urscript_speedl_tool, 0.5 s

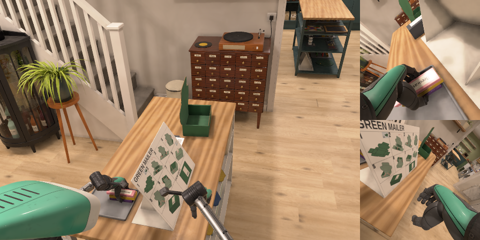R 2 885 746, -1 100 -1, 18 1 98, 41, tips 15 19 124, 21 75 126, 4 74 125, -13 76 122, -27 77 110. L -340 1064 995, 8 100 -2, -25 0 -97, 44, tips 15 -18 124, 21 -77 125, 4 -77 125, -13 -77 121, -27 -74 110. Base. Camera 1884, -4 55 84, 100 6 0

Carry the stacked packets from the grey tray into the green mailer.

speedl(in_tool([0.000, 0.000, 0.000, 0.00, 0.00, 0.00]), a=5) # right
rq_move(147) # right
set_thumb([0.000, 0.000, 0.000]) # right
set_index([0.000, 0.000, 0.000]) # right
set_middle([0.000, 0.000, 0.000]) # right
set_ring([0.000, 0.000, 0.000]) # right
set_little([0.000, 0.000, 0.000]) # right
speedl(in_tool([0.004, 0.000, -0.040, 0.00, 0.00, 0.00]), a=5) # left
rq_move(179) # left
set_thumb([0.000, 0.000, 0.000]) # left
set_index([0.000, 0.000, 0.000]) # left
set_middle([0.000, 0.000, 0.000]) # left
set_ring([0.000, 0.000, 0.000]) # left
set_little([0.000, 0.000, 0.000]) # left
set_base([0.000, 0.000, 0.000])
